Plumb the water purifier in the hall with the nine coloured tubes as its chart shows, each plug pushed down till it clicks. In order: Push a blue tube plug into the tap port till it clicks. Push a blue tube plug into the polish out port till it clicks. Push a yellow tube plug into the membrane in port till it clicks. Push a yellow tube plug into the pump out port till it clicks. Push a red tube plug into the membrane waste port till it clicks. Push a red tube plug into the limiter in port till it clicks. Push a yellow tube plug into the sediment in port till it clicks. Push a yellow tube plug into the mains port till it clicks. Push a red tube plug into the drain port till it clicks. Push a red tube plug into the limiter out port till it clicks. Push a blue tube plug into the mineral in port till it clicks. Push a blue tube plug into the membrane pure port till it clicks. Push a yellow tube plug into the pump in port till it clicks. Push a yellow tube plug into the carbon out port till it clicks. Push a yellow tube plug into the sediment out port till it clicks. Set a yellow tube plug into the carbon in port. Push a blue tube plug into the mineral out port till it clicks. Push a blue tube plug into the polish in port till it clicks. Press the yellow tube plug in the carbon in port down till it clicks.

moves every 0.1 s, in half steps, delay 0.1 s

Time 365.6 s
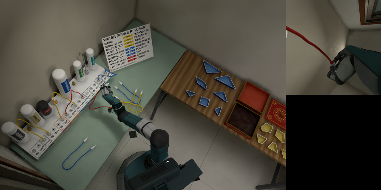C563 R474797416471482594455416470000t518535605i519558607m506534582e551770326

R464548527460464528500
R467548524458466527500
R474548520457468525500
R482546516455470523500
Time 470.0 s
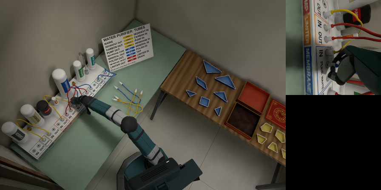C563 R423879424506586551400505502002t516535606i518558609m506545563e513795351

hold
hold
hold
hold
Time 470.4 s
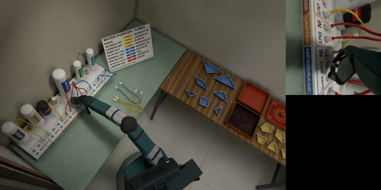C563 R423879424506586551400505503002t516535606i518558609m506545562e513796351

hold
hold
hold
hold
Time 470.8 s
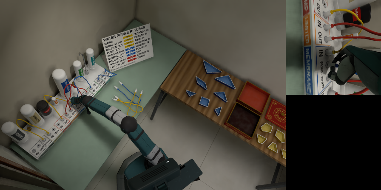C563 R423879424506586551400505503002t516535606i518559609m506545562e513795351

hold
R510518499498502499500
R510524497498502501500
R512530497498502501500
